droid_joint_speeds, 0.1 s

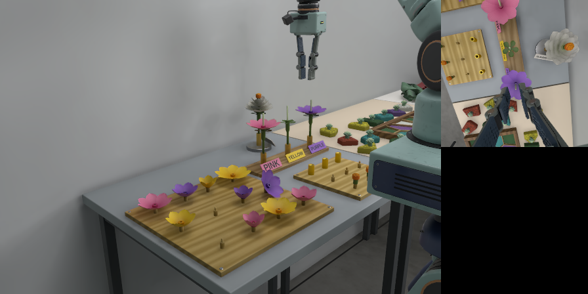R joints 27 42 0 66 -1 72 -122, 572 -277 260, 0 -1 -100, 100 9 0, 21. Torso joints 385. Base. Camera -254 817 475, 71 -62 -32, -67 -75 -4

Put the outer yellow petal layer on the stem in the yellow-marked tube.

[-0.23, -0.39, 0.11, 0.43, -0.08, -0.09, 0.00, 0.84, 0.000, 0.000, 0.000, 0.00]
